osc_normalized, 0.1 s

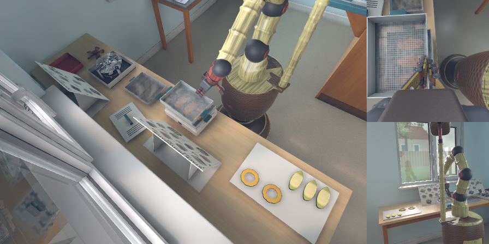R 408 -56 895, 10 -43 -90, -99 -14 -4, 3. Base. Camera 851 485 1780, -25 -45 -86, -76 64 -11

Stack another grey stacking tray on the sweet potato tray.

[-0.019, 0.013, -0.024, 0.005, -0.019, 0.000, 1.00, 0.000, 0.000, 0.000]
